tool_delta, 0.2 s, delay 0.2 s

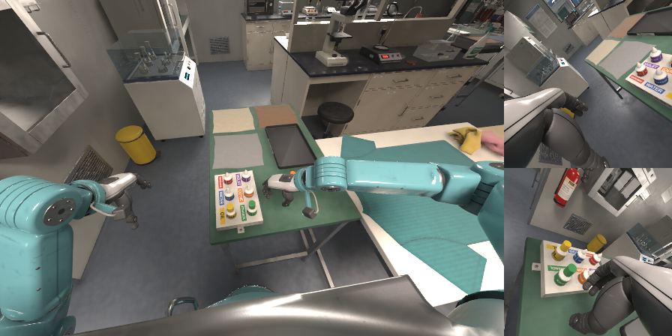R 81 495 281, 0 100 0, -82 0 58, 44, tips 15 17 124, 21 76 126, 4 76 125. L -298 405 216, 0 100 0, 14 0 -99, 96, tips 15 12 123, 21 -106 124, 4 -106 125. Base. Head -8 50. Camera 1425, 0 77 64, 100 0 0

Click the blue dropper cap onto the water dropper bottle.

R450438504500500500501t500500500i500500500m500500500 L500500500500500500500 E499500
